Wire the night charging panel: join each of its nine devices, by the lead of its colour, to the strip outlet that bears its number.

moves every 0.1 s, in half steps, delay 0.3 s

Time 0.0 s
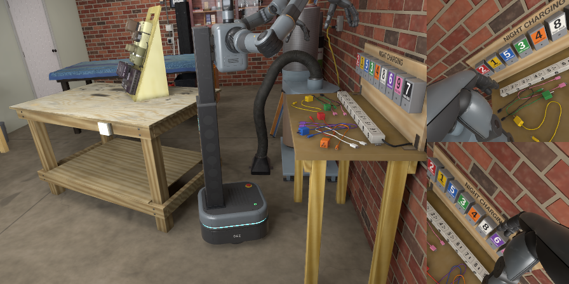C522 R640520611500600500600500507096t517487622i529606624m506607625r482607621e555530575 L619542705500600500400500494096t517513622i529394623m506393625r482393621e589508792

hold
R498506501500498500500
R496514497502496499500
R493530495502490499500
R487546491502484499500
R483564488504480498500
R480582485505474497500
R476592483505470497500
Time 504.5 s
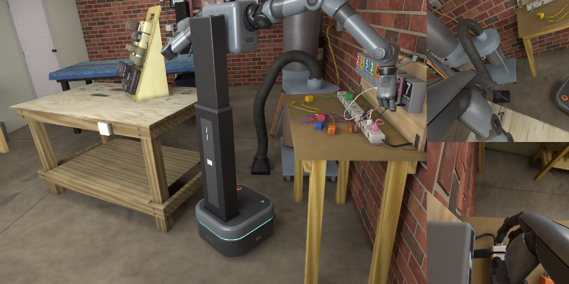C522 R676597547548582531446555437013t517526607i526567609m506544575r487540566e609491592 L471565810486598485406482470070t517513622i529396624m506456575r487460567e433547734

R478482495
R486490498
R494496501
hold
hold
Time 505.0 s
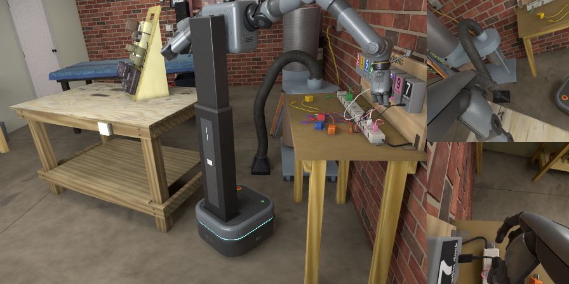C522 R670592546548582531446555437013t517526607i526567609m506544575r487540566e604485590 L471565810486598485406482470070t517513622i529396624m506456575r487460567e433547734

hold
R494500501t500499500i500501500
R486498502
R476498505
R466496508
R455496508
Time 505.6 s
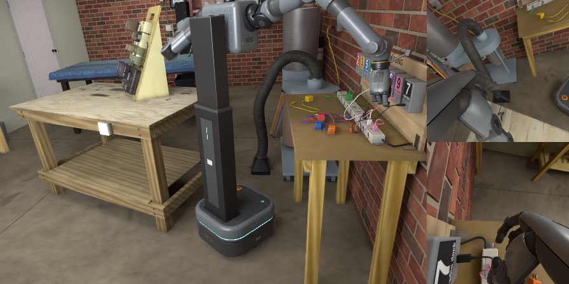C522 R669592546548582531446555437013t517526607i526567609m506544575r487540566e603484590 L471565810486598485406482470070t517513622i529396624m506456575r487460567e433547734

R452496510
R453496509
R460496508
R471498505
R482500504
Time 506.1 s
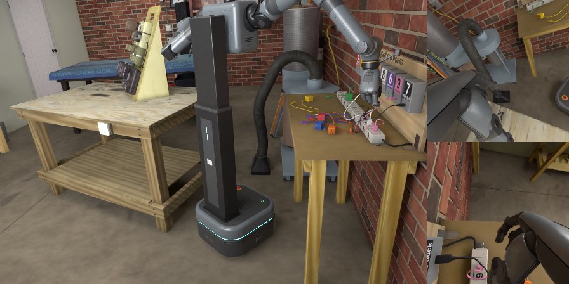C522 R659591548548582531446555437014t517525607i526568609m506544575r487540566e597478589 L471565810486598485406482470070t517513622i529396624m506456575r487460567e433547734

R492500502
hold
hold
R500504500 L500504500
R500518500e505518502 L500518500e500518500
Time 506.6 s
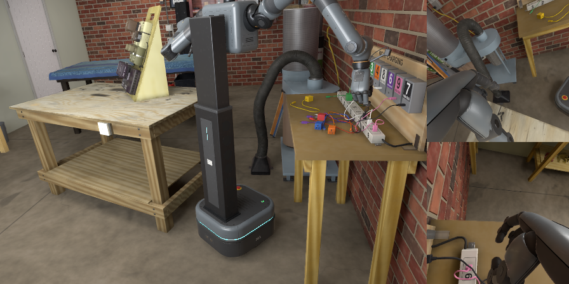C522 R652591549548582531446555437014t517525607i526568609m506544575r487540566e593474589 L471565810486598485406482470070t517513622i529396624m506456575r487460567e433547734

R500534500e504534503 L500534500e500536500
R501544502e503544501 L500544500e500544500
R502544499e502544499 L500544500e500542500
R500540500e500542500 L500540500e500540500
R500526500e496530500 L500526500e499532503
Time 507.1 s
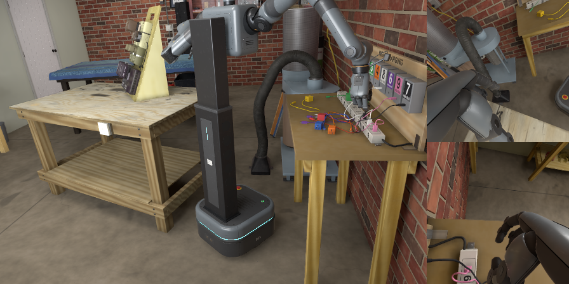C522 R652597549547582531446555437014t517525607i526568609m506544575r487540566e594480589 L471572810486598485406482470070t517513622i529396624m506456575r487460567e433553734

Re497514499
hold
hold
hold
hold
